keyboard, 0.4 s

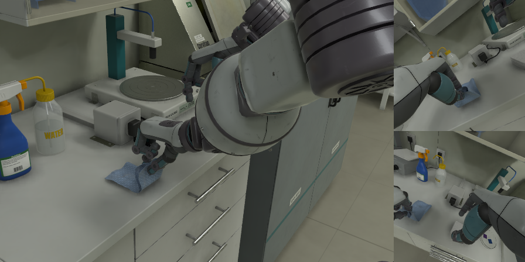R 33 433 1016, -12 98 -17, -84 -1 55, 31, tips 21 22 154, 22 93 155, 9 54 93. L -84 529 850, -32 93 21, 77 38 -51, 0, tips 21 -46 154, 25 -65 155, 9 -56 80. Camera 594, 2 46 89, 100 -5 0

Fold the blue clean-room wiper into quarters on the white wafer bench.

L> a38 w27 k7 l10
